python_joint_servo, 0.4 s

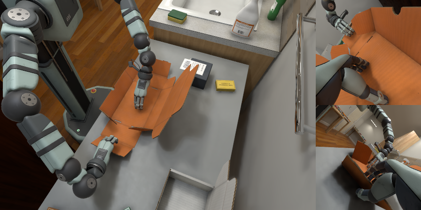R joints 74 71 53 47 -2 -94 -135, 368 -476 36, 5 47 -88, 11 88 47, 31, tips 12 18 104, 18 61 106, 3 61 105, -11 62 102. L joints 90 -21 47 52 12 -29 -87, 446 -221 15, 0 -1 -100, 16 99 -1, 79, tips 13 6 104, 18 -85 105, 3 -85 106, -10 -85 103. Torso joints 734. Base. Camera 593 -722 773, -7 53 -84, 99 13 0
right.servo_j([1.294, 1.239, 0.930, 0.817, -0.038, -1.649, -2.352])
right.gripper.move(0.031)
right.move_thumb(0.012, 0.018, 0.104)
right.move_index(0.018, 0.061, 0.106)
right.move_middle(0.003, 0.061, 0.105)
right.move_ring(-0.011, 0.062, 0.102)
left.servo_j([1.570, -0.373, 0.821, 0.910, 0.201, -0.513, -1.526])
left.gripper.move(0.079)
left.move_thumb(0.013, 0.006, 0.104)
left.move_index(0.018, -0.085, 0.105)
left.move_middle(0.003, -0.085, 0.106)
left.move_ring(-0.010, -0.085, 0.103)
torso.move(0.734)
base.move(0.000, 0.000, 0.000)

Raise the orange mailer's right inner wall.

right.servo_j([1.290, 1.235, 0.935, 0.808, -0.035, -1.654, -2.352])
right.gripper.move(0.018)
right.move_thumb(0.012, 0.023, 0.105)
right.move_index(0.018, 0.051, 0.106)
right.move_middle(0.003, 0.053, 0.105)
right.move_ring(-0.011, 0.053, 0.102)
left.servo_j([1.551, -0.405, 0.793, 0.866, 0.230, -0.538, -1.521])
left.gripper.move(0.078)
left.move_thumb(0.013, 0.007, 0.104)
left.move_middle(0.003, -0.083, 0.107)
left.move_ring(-0.010, -0.085, 0.102)
